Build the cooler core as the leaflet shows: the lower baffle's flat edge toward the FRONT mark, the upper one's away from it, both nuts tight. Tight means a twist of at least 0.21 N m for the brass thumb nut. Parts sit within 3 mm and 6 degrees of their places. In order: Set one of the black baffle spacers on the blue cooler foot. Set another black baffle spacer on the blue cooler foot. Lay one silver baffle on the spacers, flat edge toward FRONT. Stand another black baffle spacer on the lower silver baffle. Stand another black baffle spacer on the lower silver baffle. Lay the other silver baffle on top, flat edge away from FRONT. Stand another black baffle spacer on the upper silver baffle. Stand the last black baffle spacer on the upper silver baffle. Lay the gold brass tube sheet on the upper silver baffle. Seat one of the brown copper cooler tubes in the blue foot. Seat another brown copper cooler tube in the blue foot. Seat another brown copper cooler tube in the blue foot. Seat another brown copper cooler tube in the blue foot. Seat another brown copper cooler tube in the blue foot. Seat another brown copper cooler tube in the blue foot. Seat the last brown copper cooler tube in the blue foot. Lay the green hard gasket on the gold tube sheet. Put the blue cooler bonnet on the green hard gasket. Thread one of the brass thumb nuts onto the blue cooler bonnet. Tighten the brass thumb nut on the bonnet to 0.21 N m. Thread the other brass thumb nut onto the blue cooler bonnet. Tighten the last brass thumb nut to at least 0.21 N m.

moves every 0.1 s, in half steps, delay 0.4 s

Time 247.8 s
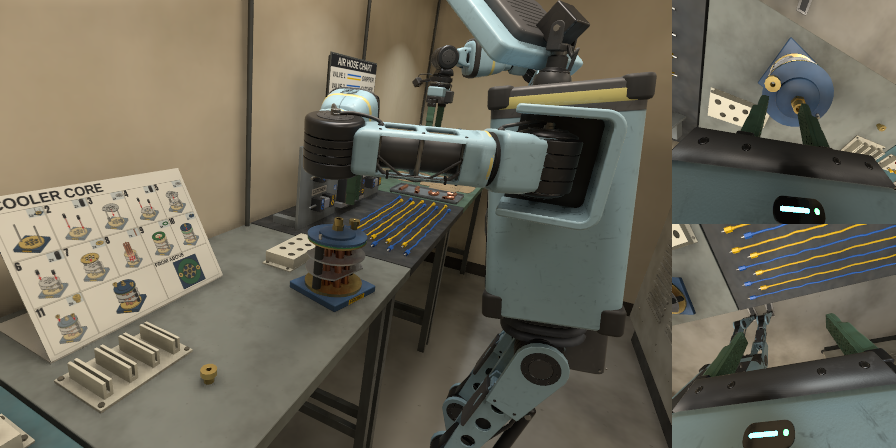C519 R584527584500600500546500589110e661470583 L516565487500600501475501403042e501523413

L450538421498464499500
L450538421500464500500
L450538421500462500500
L450538421500462500500
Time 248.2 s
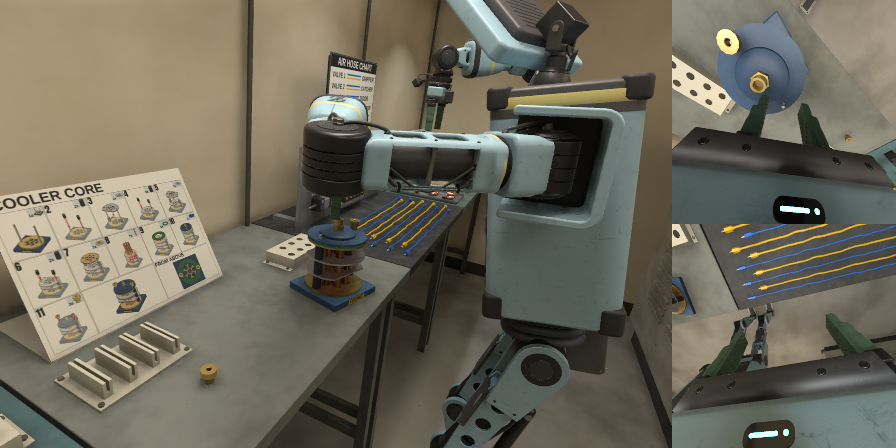C519 R584527584500600500546500589110e661470584 L505572469500600501503501400042e502525394

L448538420500462500500
L450538421500464500500e529500445
L450538421499464502500
L450538421499464502500
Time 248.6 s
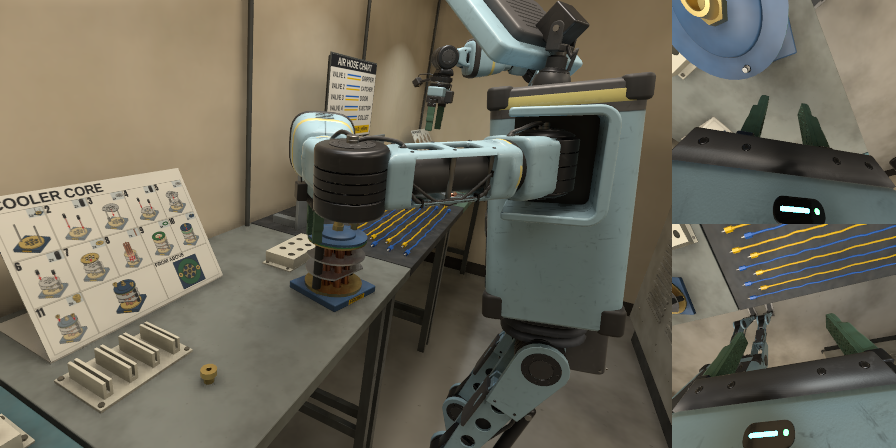C519 R584527584500600500546500589110e661470584 L494580452500600501531500405042e507528378

L450540421500464500500
L448538420500462500500
L450538421500462500500
L450538421499462502500
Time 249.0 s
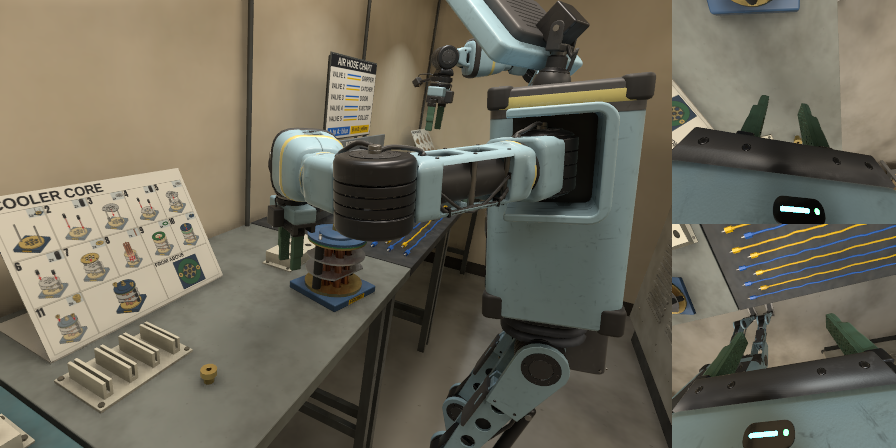C519 R584527584500600500546500589110e661470583 L483588435500600501556501417042e513529365

L450538421499464502500
L450538423500464500500
L450538423500464500500
L451544424499464502500e499504502
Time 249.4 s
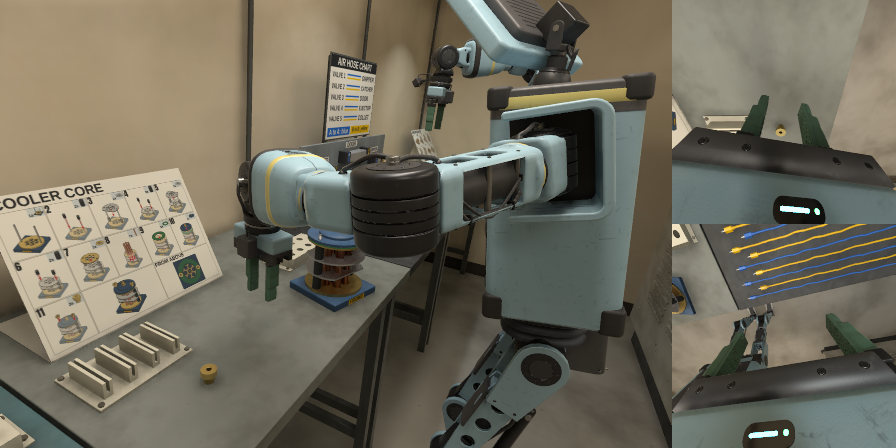C519 R584527584500600500546500589110e661470584 L471597417500600501577500437042e519531358

L458546433499468502500
L471542455499478502500
L487536479498490499500
L496518494
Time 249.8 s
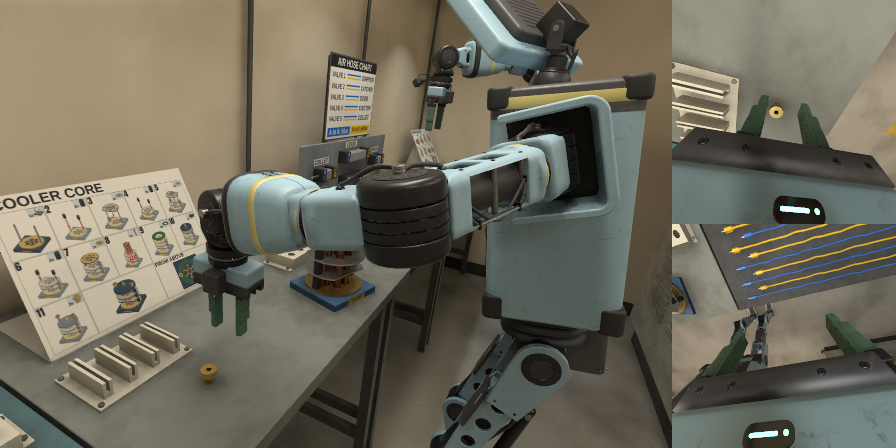C519 R584527584500600500546500589110e661470584 L460605400500600501592500460042e521533355

L500506500
hold
hold
hold
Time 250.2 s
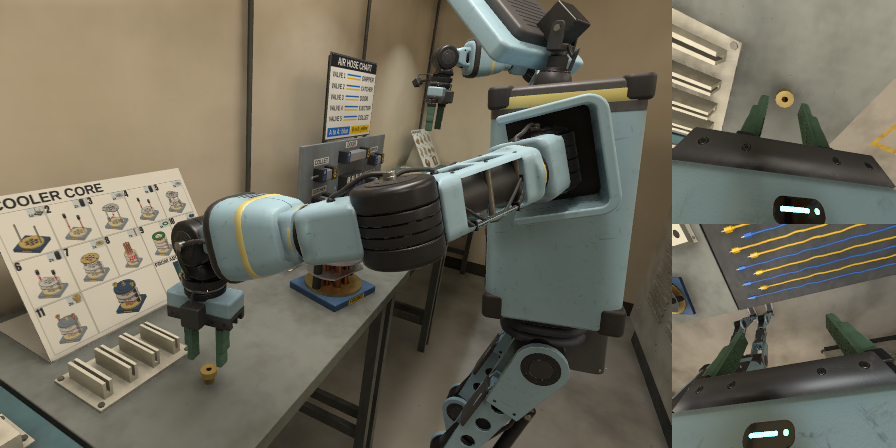C519 R584527584500600500546500589110e661470583 L455614392500600501596500473042e520535357

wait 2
L501498503
hold
L500500500
hold
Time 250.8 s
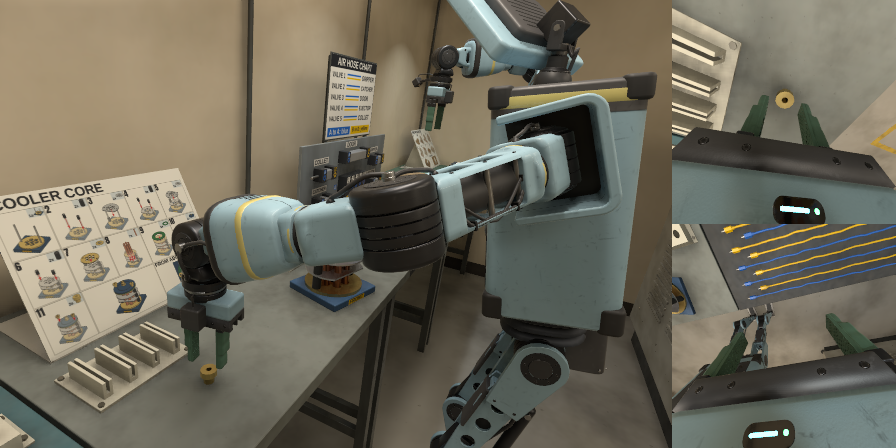C519 R584527584500600500546500589110e661470583 L455614392500600500596500473042e520535357

hold
L502514501500504500500
L503528499500508500500
L503532499500506500500
L498528499
L500518500
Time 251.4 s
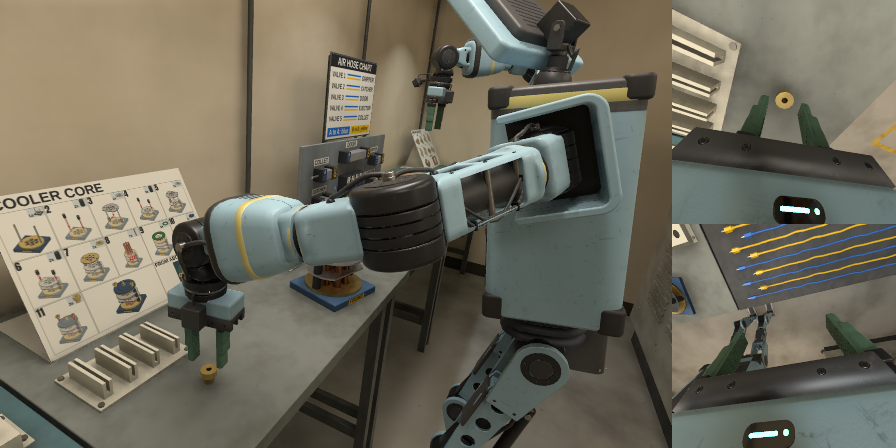C519 R584527584500600500546500589110e661470583 L455614392500600500596500473042e520535357

hold
hold
hold
L500500500500502500475
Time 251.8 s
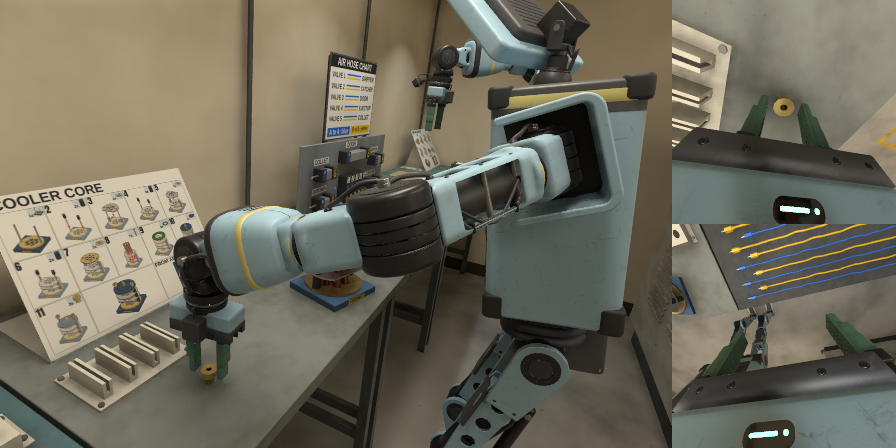C519 R584527584500600500546500589110e661470583 L455620392500600500595500469042e519537359

hold
hold
hold
L500496500
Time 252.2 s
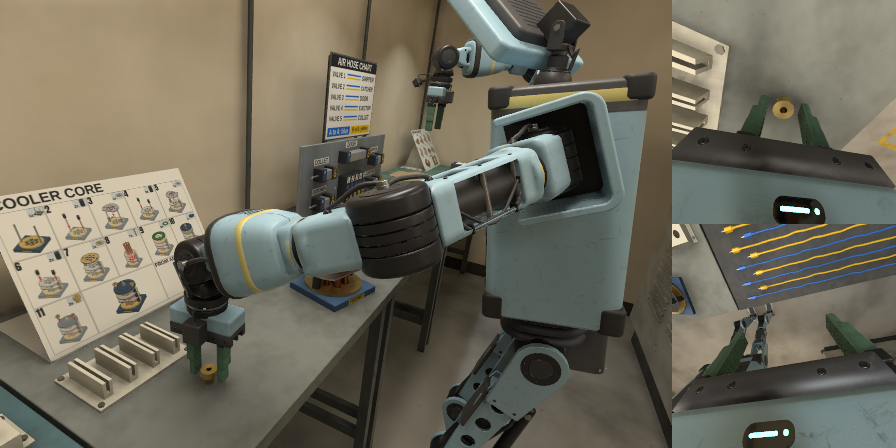C519 R584527584500600500546500589110e661470583 L456621392500600500595500469041e519538359

L500484500
L500468504502498501500
L510452524500488500500
L521440543500478500500
L531444560500472500500
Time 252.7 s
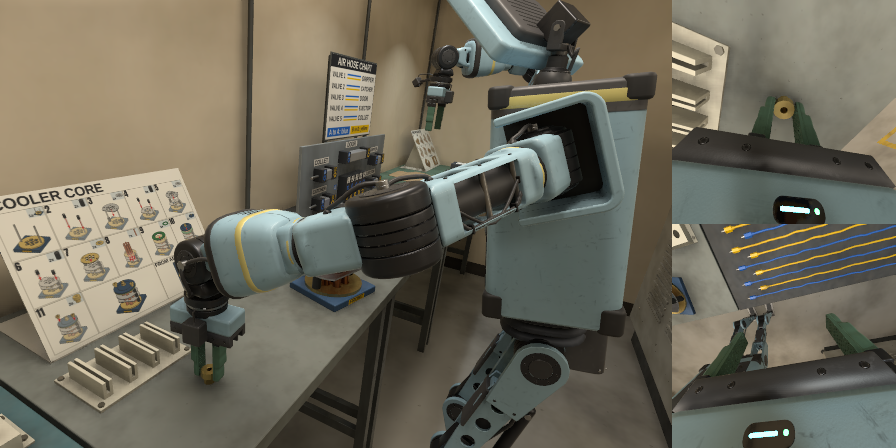C519 R584527584500600500546500589110e661470583 L456621392500600500595500468026e519537359

L536454569501468498500
L537462574501464498500
L536464575500464500500e485490515
L538464576498464499500
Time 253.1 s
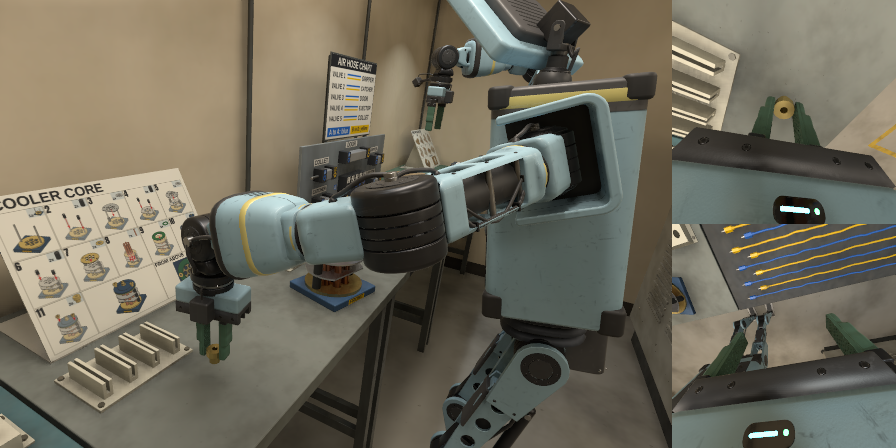C519 R584527584500600500546500589110e661470583 L458611397499600501597501477026e520534357

L538462576501464498500
L538462576501464498500
L536464575500464500500
L536464575500464500500
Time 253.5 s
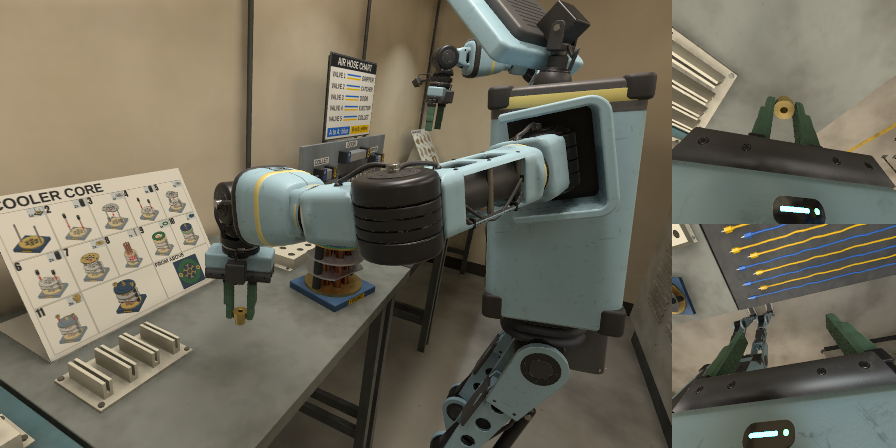C519 R584527584500600500546500589110e661470583 L466602412499600501600501502026e519532358

L537464574501464498500
L539464574501464498500e474492543
L537464574500466500500e474488548
L536464575500466500500
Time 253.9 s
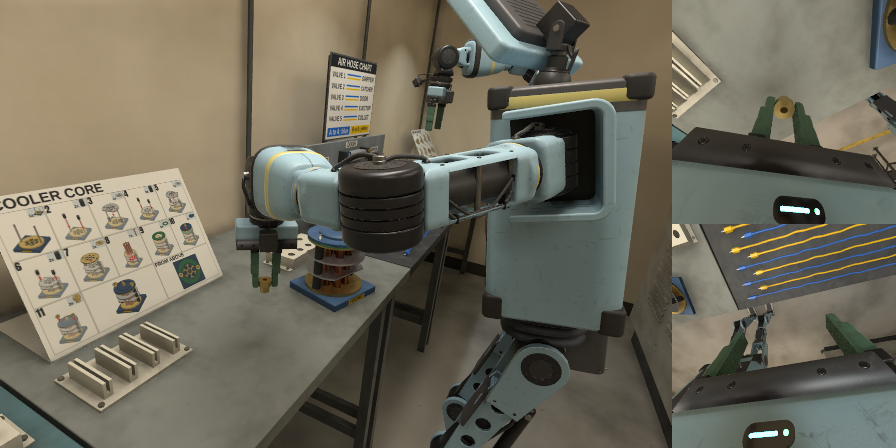C519 R584527584500600500546500589110e661470583 L474594429499600501596500529026e515532363

L538462576500464500500
L539466574500464500500
L537464574500464500500
L534468570500466500500
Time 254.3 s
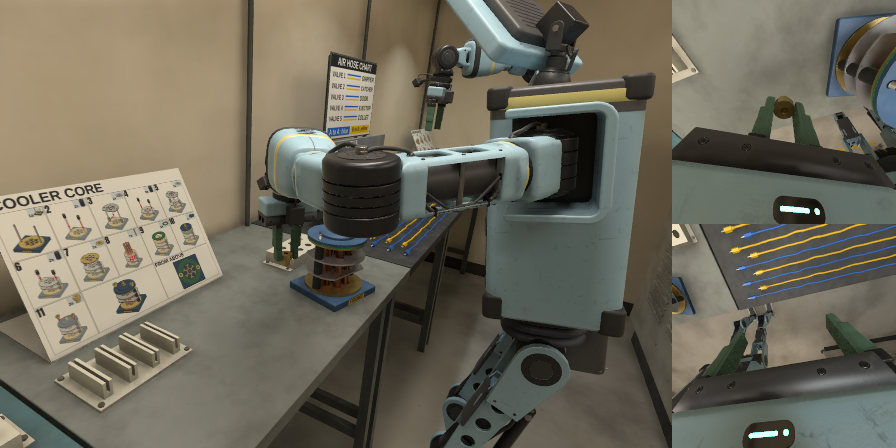C519 R584527584500600500546500589110e661470583 L482586445500600501585500553026e509531372

L532476565500468500500
L524494547501478498500e490494541
L513510525501488498500
L504510510
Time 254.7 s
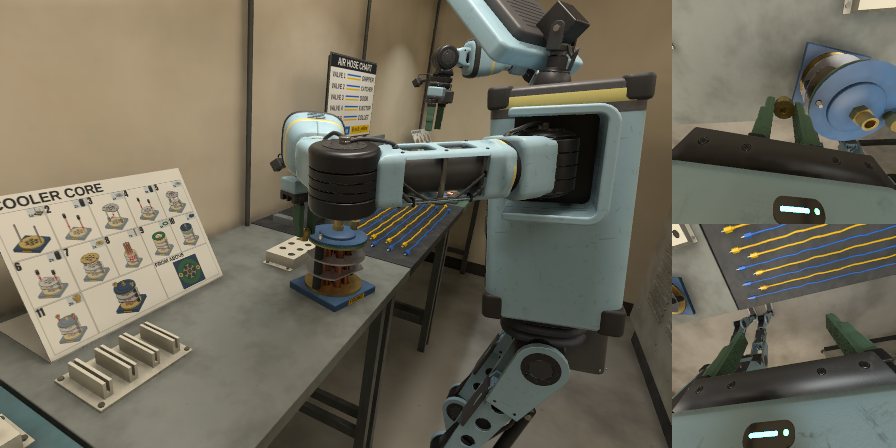C519 R584527584500600500546500589110e661470583 L491578461500600501567500574026e504529385

hold
hold
hold
L507502494
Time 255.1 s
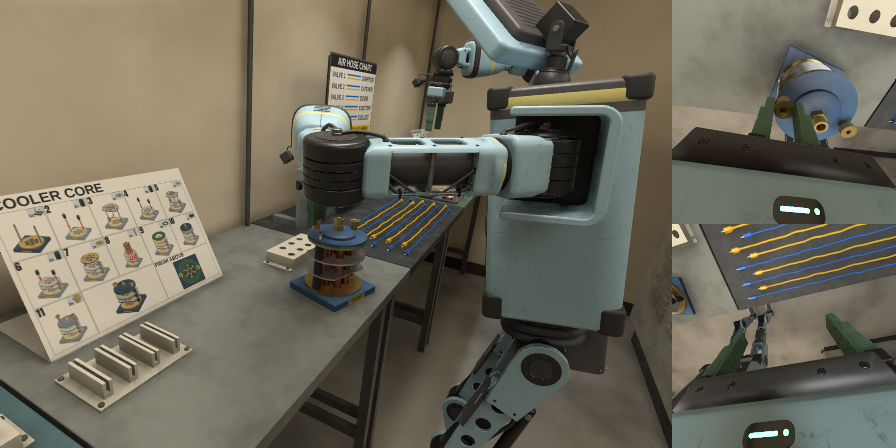C519 R584527584500600500546500589110e661470584 L496576472501600501554499584026e502529395

L513504490501500503500
L513506488
L510506491
L506508496
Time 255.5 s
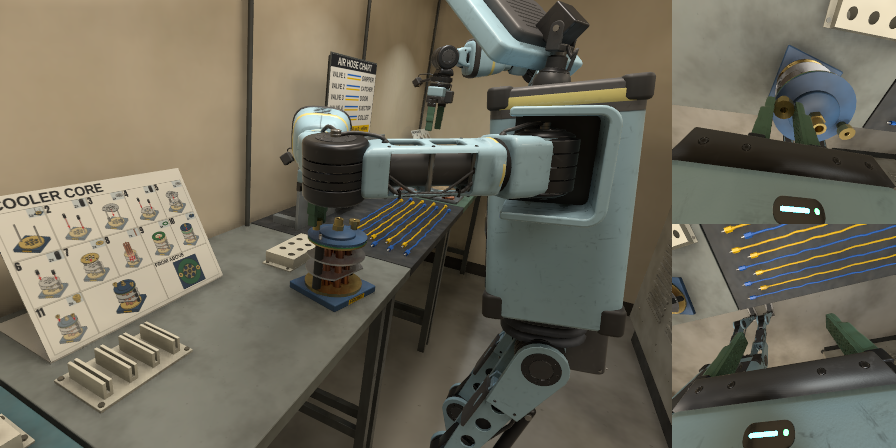C519 R584527584500600500546500589110e661470583 L496577472501600501553499585026e502529395

L503510499
L500516500
L500516500
L500510500
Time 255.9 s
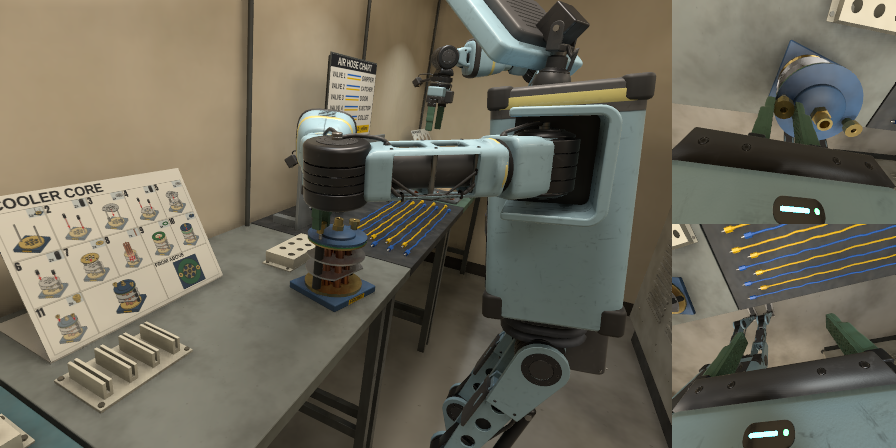C519 R584527584500600500546500589110e661470583 L499578470499600502553499585026e502530393

hold
hold
hold
L500504500500542500500
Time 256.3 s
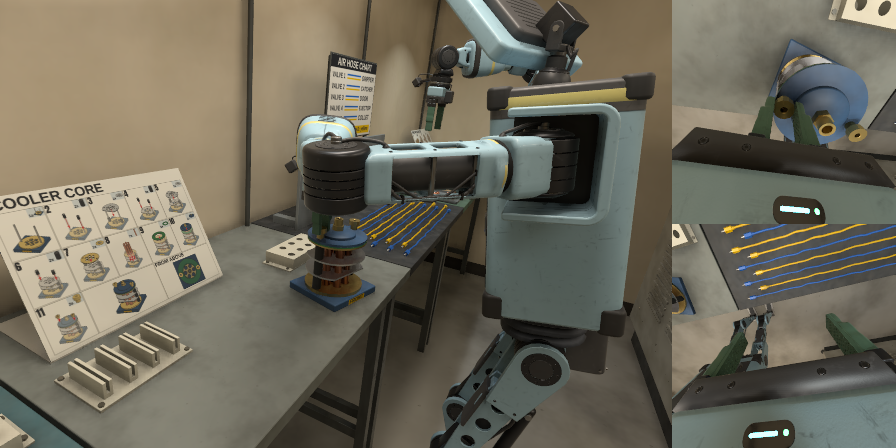C519 R584527584500600500546500589110e661470584 L499581470499600501554499584026e503531392

L498504499500586500500
L498504499500604500500
L498504499500604500500e501492498
L499504497500606500500
L499504497500604500500
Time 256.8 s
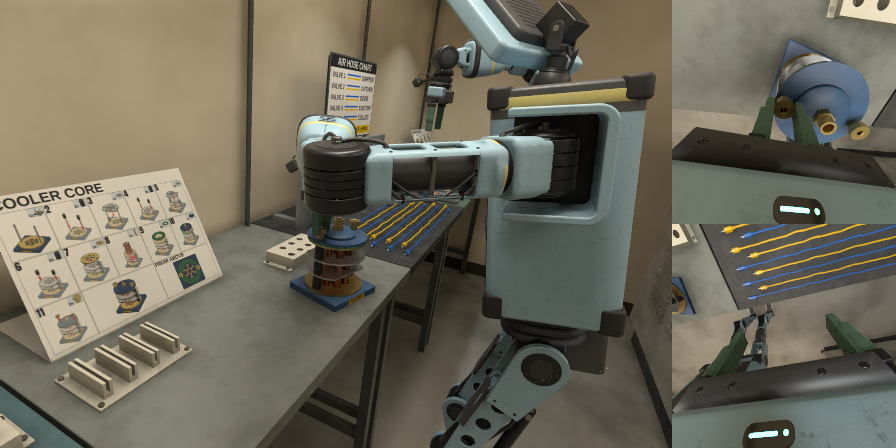C519 R584527584500600500546500589110e661470584 L499581470499600502563499577025e503531392

L498504499499604502500
L498504499499606502500
L498504499499606502500e498494499
L498504499499604502500
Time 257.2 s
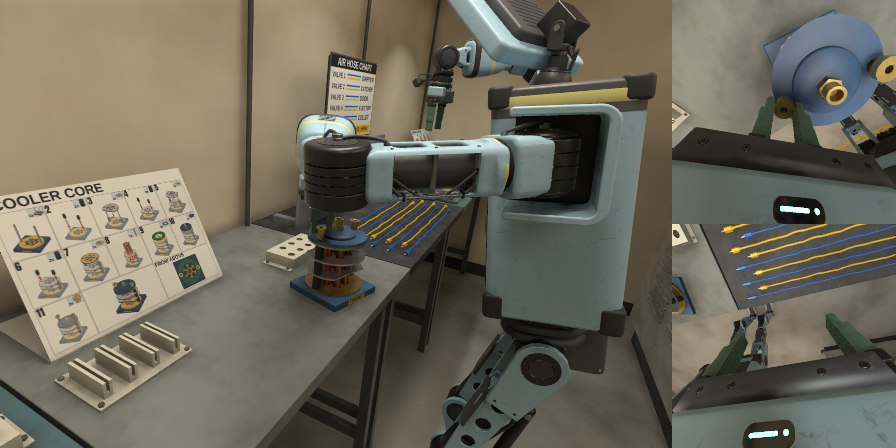C519 R584527584500600500546500589110e661470583 L499581470500600502599500510025e503530392

L498504499499604502500
L498504499499606502500
L498504499499604502500e500494500
L498504499499604502500
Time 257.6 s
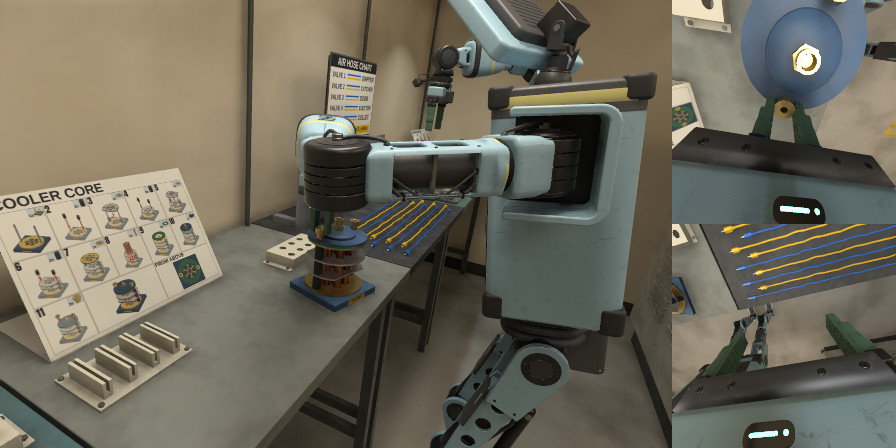C519 R584527584500600500546500589110e661470583 L499581470500600502577501436025e503529392

L498504499500606500500
L498504499500606500500
L498504499500604500500e501494498
L498504499500606500500
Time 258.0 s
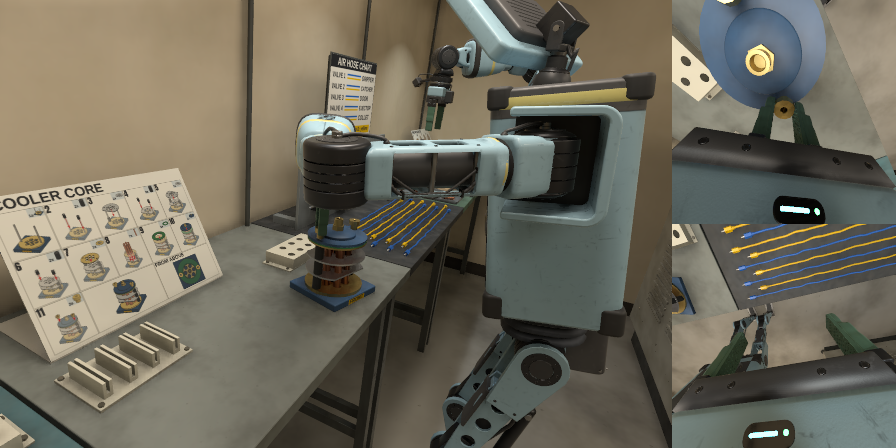C519 R584527584500600500546500589110e661470583 L499581470500600501511501401025e502529393

L498504499501604503500
L498504499502598501500
L498504499500562500500
hold
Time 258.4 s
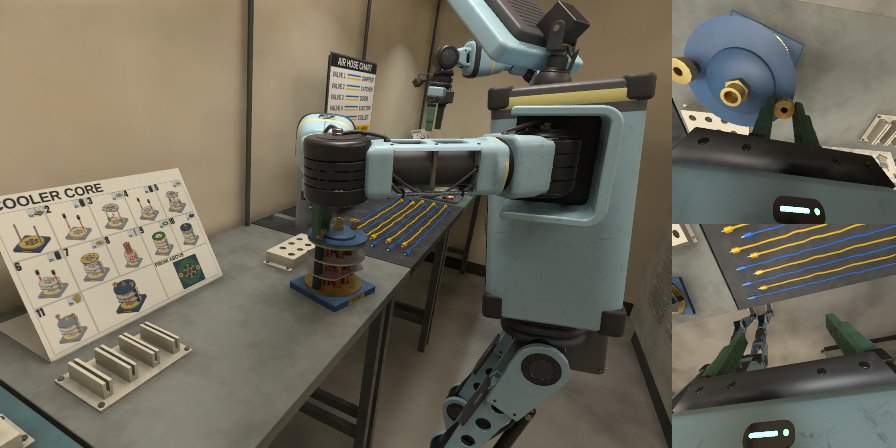C519 R584527584500600500546500589110e661470583 L499581470500600501437501423025e502528393

L498504499500504500500
hold
hold
hold
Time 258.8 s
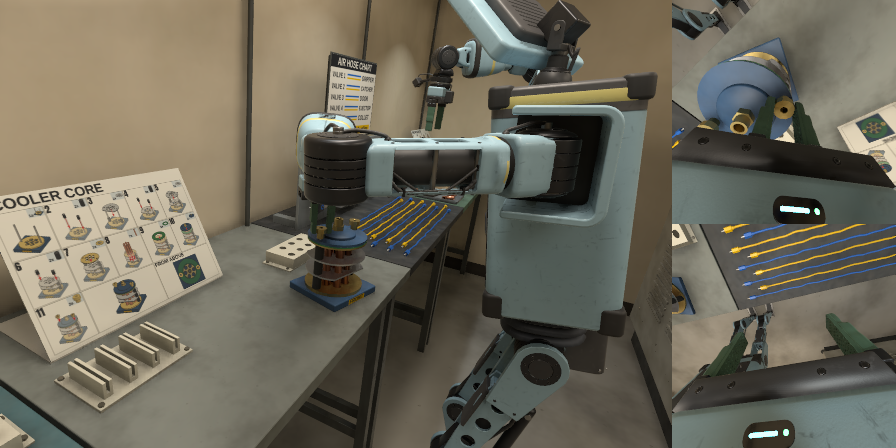C519 R584527584500600500546500589110e661470583 L499581470500600501403500477025e503528392

hold
L500500500
hold
hold
hold
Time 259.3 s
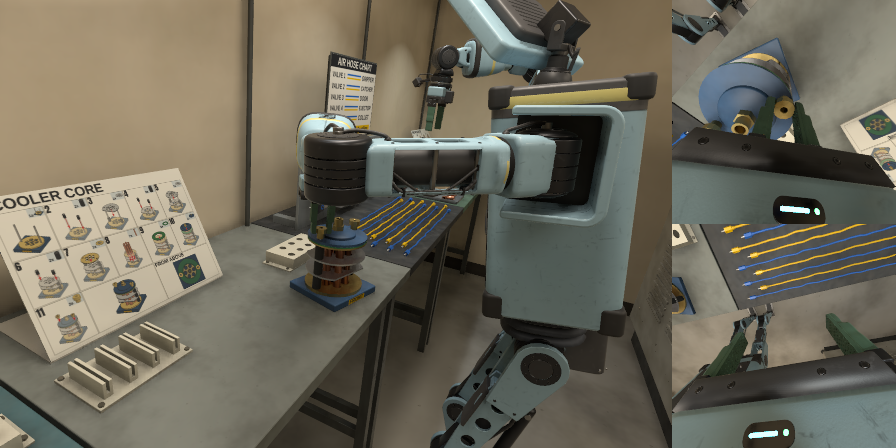C519 R584527584500600500546500589110e661470583 L499581470500600501402500479025e503528392

L498502499500454500514
L498504499500408500510
L498504499500392500500
L500500500500392500500e500500500
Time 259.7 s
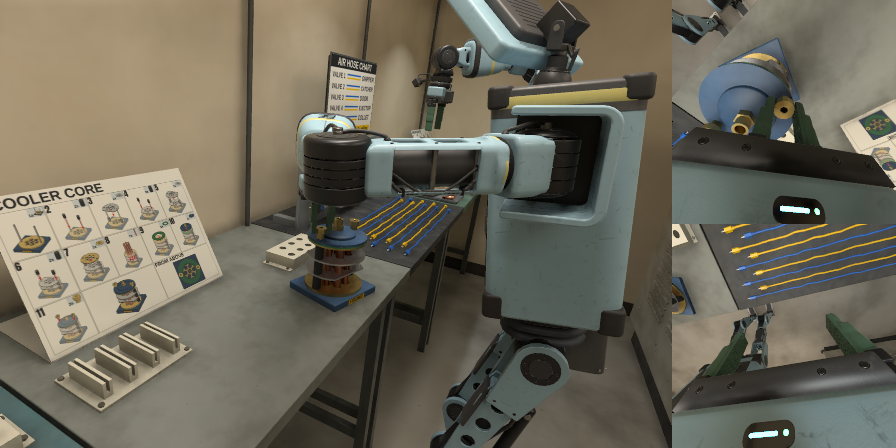C519 R584527584500600500546500589110e661470583 L499581470500600501402500479025e503528392

L500500500500390500500
L502500501500390500500
L502500501501392498500
L500500500501390498500e500500500
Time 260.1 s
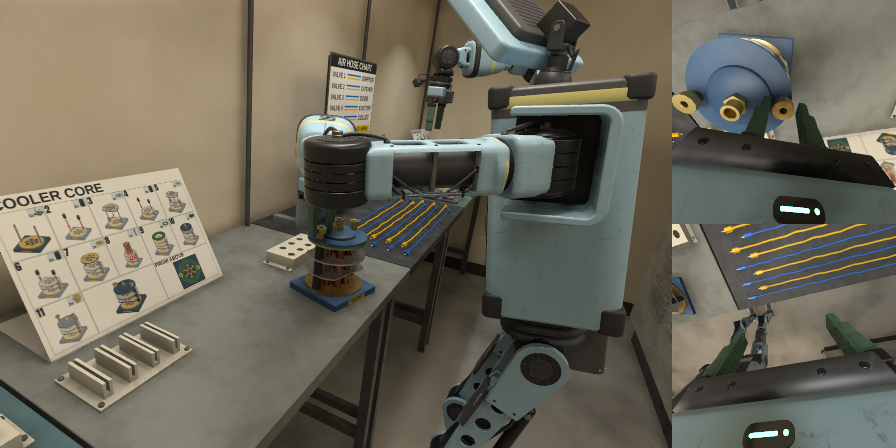C519 R584527584500600500546500589110e661470583 L498582470499600501427500431035e503529392

L498502499500390500500
L500500500500390500500
L502500501500390500500
L500500500500390500500
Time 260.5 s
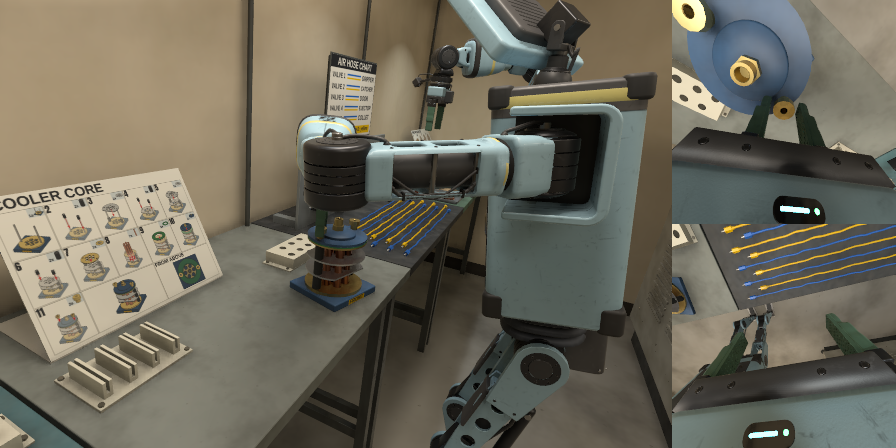C519 R584527584500600500546500589110e661470583 L499581470500600501500501400035e503530393

L500500500501390498500e500500500
L500500500501392498500
L500500500500390500500
L500502500500390500500
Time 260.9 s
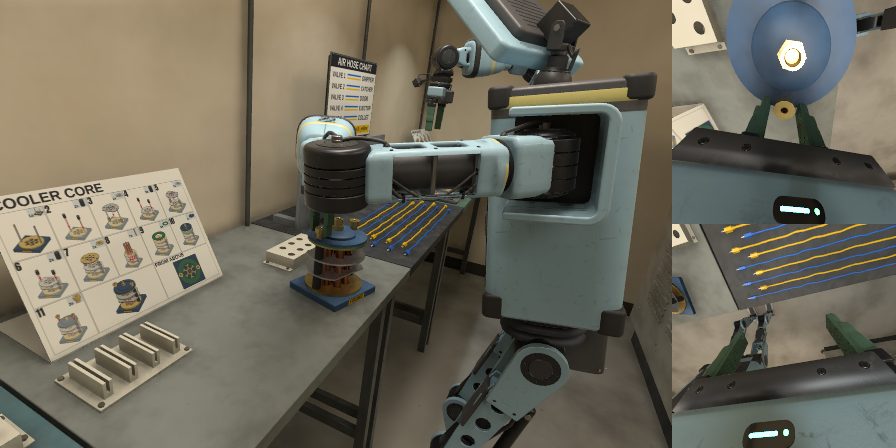C519 R584527584500600500546500589110e661470583 L499582470500600501574501432035e503531392

L500500500500390500500e500502500
L500500500500392500500
L500500500501392498500
L500502500501392498500
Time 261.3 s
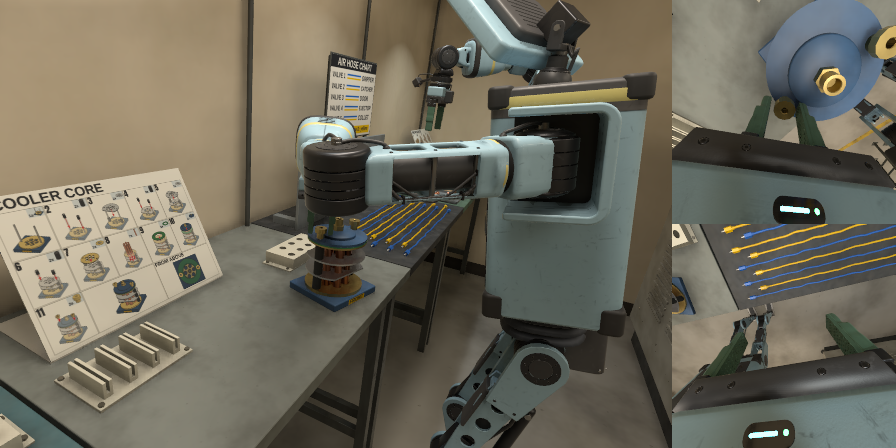C519 R584527584500600500546500589110e661470583 L498582470500600501600500508035e503532392

L498500499500390500500e500502500
L500500500500390500500
L502500501500390500500
L502500501500390500500
